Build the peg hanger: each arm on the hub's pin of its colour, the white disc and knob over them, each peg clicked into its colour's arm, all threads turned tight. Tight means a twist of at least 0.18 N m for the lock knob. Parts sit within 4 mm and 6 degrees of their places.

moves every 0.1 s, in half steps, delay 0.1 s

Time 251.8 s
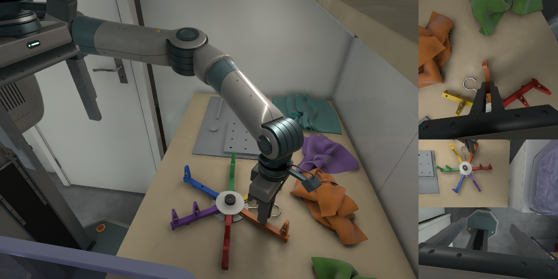C538 R436561332500600500468500405128e409482252 L532637341500600500439500421011e483548408

hold
hold
hold
hold
L496500503500500502519
hold
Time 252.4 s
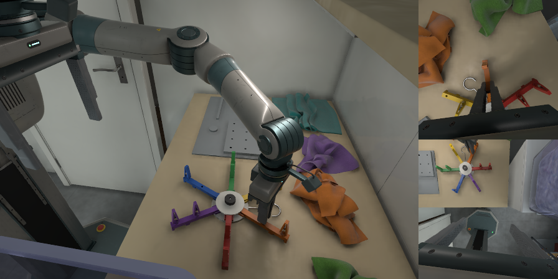C538 R436560332500600500468500405128e409482252 L532637341501600500439500421011e483546408

hold
hold
L498494500
L498478500
L498456502
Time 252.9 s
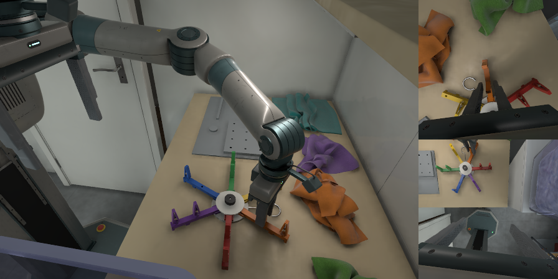C538 R436560332500600500468500405128e409482252 L532637341499600500439500421030e483547408

L498432514500502498500
L499418533500506498500
L499432567500516500500
L501454601500526500500e511468598
L501478636500536502500e507478625
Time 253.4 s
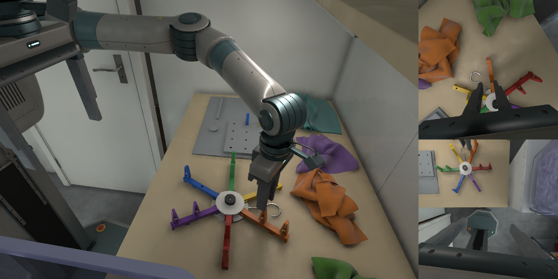C538 R436560331500600500468500405128e409482252 L532625347501600500435500424030e485540415

L503490658500542502500e500484640
L501496670500544502500e492494645
L501496672500544502500e482492645
L499498673500546500500
L499498673500546500500
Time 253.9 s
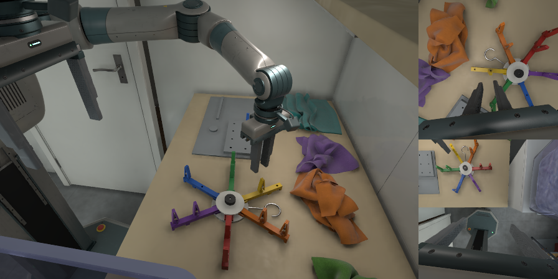C538 R436560332500600500468500405128e409482252 L533624379500600500416500445030e485536443

L499498673500546502500
L501498672500546502500e458504621
L501498672500546502500e454502613
L501498672500546500500e453502605
L501498672502546500500e450500598
